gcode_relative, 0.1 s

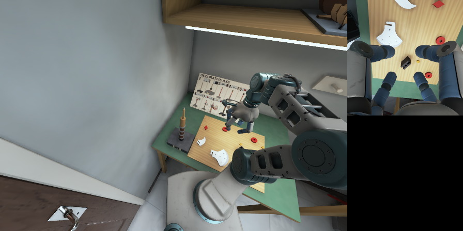R 368 -160 269, -1 1 -100, 43 -90 -1, 56, tips 0 -38 158, 38 0 158, 0 38 157, -37 0 158. Base. Camera 16 162 771, 64 0 -77, 0 -100 0

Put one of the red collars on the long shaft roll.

G91 G1 X6.9 Y-18.0 Z-18.0 A0.1 B-0.4 C-2.2 S56.4
